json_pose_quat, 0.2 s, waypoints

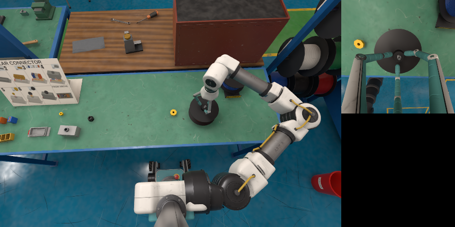R 460 -217 136, 0 -5 -100, -44 -89 5, 42, tips 0 -26 197, 25 13 199, -26 12 199. Base. Camera 96 -11 984, 36 -1 -93, -5 -100 0
{"arm": {"position": [0.460, -0.217, 0.136], "rotation": [0.025, 0.973, -0.228, 0.007], "gripper": 0.042, "thumb": [0.000, -0.026, 0.197], "index": [0.025, 0.013, 0.199], "middle": [-0.026, 0.012, 0.199]}, "base": [0.000, 0.000, 0.000]}

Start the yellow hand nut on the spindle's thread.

{"arm": {"position": [0.460, -0.211, 0.171], "rotation": [-0.002, 0.980, -0.187, 0.073], "gripper": 0.055, "thumb": [0.000, -0.033, 0.199], "index": [0.030, 0.017, 0.200], "middle": [-0.030, 0.017, 0.199]}}
